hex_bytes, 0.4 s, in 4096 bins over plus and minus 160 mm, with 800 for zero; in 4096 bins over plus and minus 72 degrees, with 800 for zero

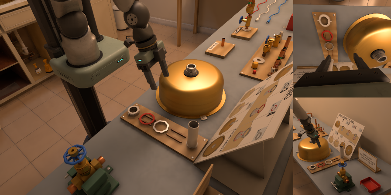R 6 417 556, 25 96 -16, 56 0 83, 74. Camera 584, -7 67 74, 100 10 0

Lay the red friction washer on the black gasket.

9B454BACA83A7FD8DB54E
